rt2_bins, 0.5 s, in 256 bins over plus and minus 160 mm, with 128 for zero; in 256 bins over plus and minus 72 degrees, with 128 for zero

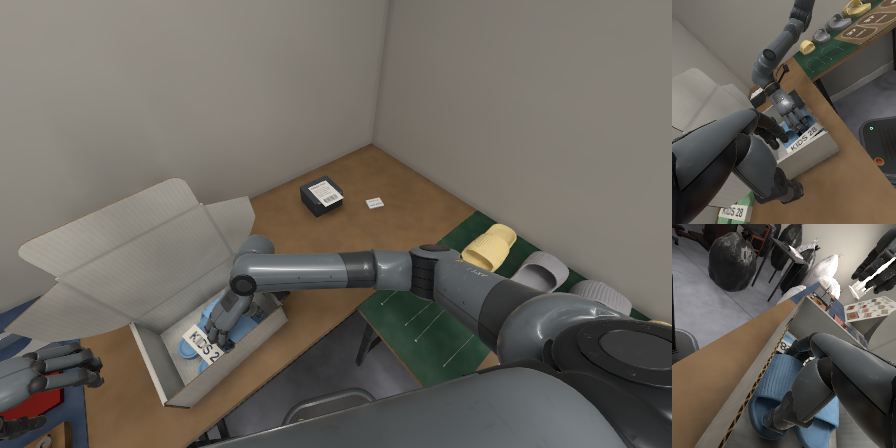R 352 171 859, 0 0 -100, -55 84 0, 74, tips 16 1 124, 28 92 124, 6 92 124, -17 96 121. L 241 387 1021, 4 -6 -100, -59 81 -7, 60, tips 17 -9 123, 27 -85 125, 6 -85 124, -16 -85 121. Base. Head -12 50. Camera 125 -16 1476, 63 -13 -77, -21 -98 0

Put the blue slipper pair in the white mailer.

0 128 129 138 128 128 128 43 129 126 128 128 130 128 128 130 128 128 129 128 128 128 128 128 128 128 95 128 128 128 128 128 128 128 128 128 128 128 128 128 128 128 128 128
